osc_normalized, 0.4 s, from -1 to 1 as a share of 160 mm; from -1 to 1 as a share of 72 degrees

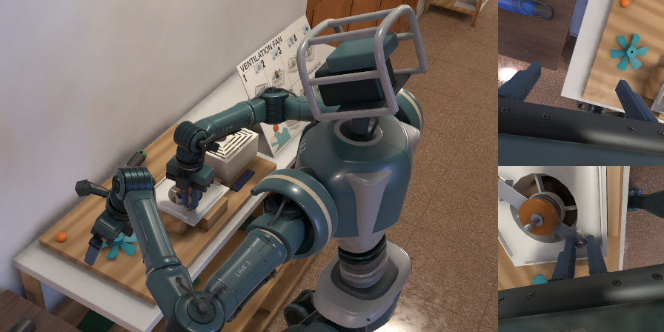R 390 114 98, 1 -1 -100, -98 -18 -1, 18. L 367 417 218, 37 6 -93, 19 -98 1, 110. Base. Camera -382 1054 1220, 42 -65 -63, -81 -58 6

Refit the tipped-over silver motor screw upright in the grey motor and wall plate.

[0.008, -0.155, 0.170, 0.007, -0.007, 0.047, 0.67, 0.128, -0.432, 0.002, -0.049, 0.026, 0.123, -0.27, 0.000, 0.000, 0.000]
